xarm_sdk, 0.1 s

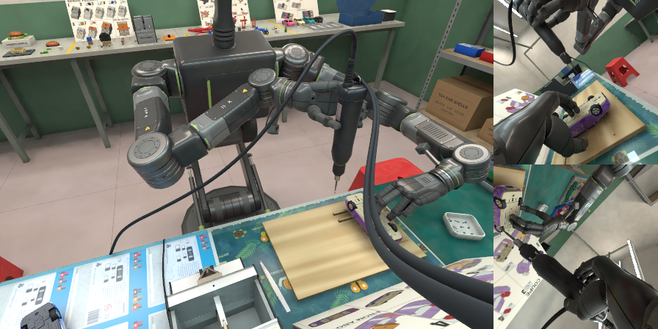R 503 145 1039, 100 0 5, 0 100 -4, 35, tips 17 21 124, 21 71 126, 4 71 125, -12 70 122, -27 69 109. L 567 261 796, 3 -50 -86, 0 86 -50, 48, tips 15 -16 124, 24 -78 125, 6 -79 126, -10 -40 66, -22 -39 60. Base. Camera 907 -180 1312, -76 22 -61, 29 96 -2
right.set_servo_cartesian([503.3, 145.0, 1038.6, -40.3, 86.1, -40.3])
right.set_gripper_position(309)
right.move_thumb(16.9, 21.1, 124.3)
right.move_index(21.0, 71.3, 125.8)
right.move_middle(4.4, 70.8, 124.9)
right.move_ring(-12.0, 70.0, 121.6)
right.move_little(-27.5, 68.5, 108.9)
left.set_servo_cartesian([566.8, 261.2, 796.3, -149.8, 1.3, -179.3])
left.set_gripper_position(427)
left.move_thumb(14.9, -15.6, 124.5)
left.move_index(23.7, -78.2, 125.1)
left.move_middle(6.3, -79.3, 125.5)
left.move_ring(-9.8, -40.1, 66.2)
left.move_little(-21.5, -39.1, 59.9)
base.move(0.0, 0.0, 0.0)

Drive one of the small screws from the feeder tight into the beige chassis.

right.set_servo_cartesian([498.0, 198.3, 1023.9, -44.4, 85.8, -41.7])
right.set_gripper_position(174)
right.move_thumb(12.4, 57.0, 111.2)
right.move_index(20.2, 51.9, 120.5)
right.move_middle(3.9, 61.0, 122.1)
right.move_ring(-11.7, 66.4, 120.9)
right.move_little(-27.6, 66.0, 108.7)
left.set_servo_cartesian([565.6, 262.7, 780.2, -152.1, 0.3, -179.1])
left.set_gripper_position(292)
left.move_thumb(14.6, -15.5, 124.5)
left.move_index(23.7, -78.3, 125.7)
left.move_middle(5.2, -61.4, 122.9)
left.move_ring(-9.9, -40.1, 66.3)
left.move_little(-21.4, -39.1, 60.0)
base.move(0.0, 0.1, 0.0)
